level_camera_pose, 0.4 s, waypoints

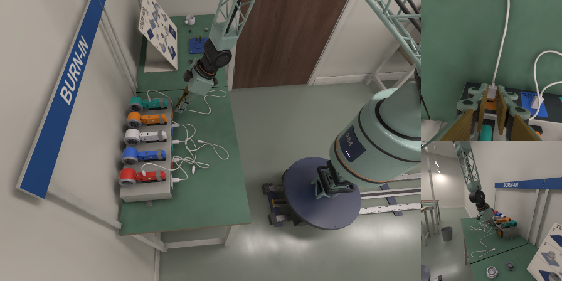R -154 821 695, -52 85 -5, 9 0 -100, 15. Base. Camera 892, -1 85 52, 100 1 0
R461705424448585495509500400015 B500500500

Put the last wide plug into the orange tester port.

R457705423447585496509500400000
